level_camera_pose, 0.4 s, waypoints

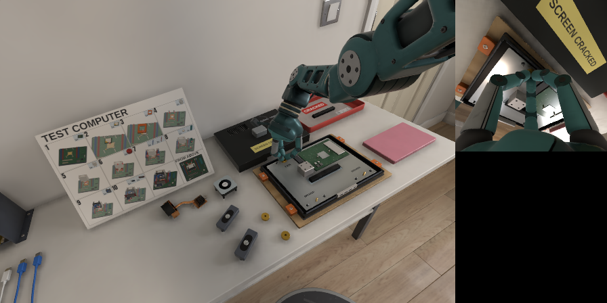R 117 510 517, 0 100 0, 77 0 63, 4, tips 0 -11 153, 9 5 151, -9 5 151. Base. Camera 559, -9 67 74, 99 13 0
R529627379500600500577500563004t500500500i500500500m500500500 B500500500

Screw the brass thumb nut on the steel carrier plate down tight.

R529629379500600500600500493005i501500501m500500502
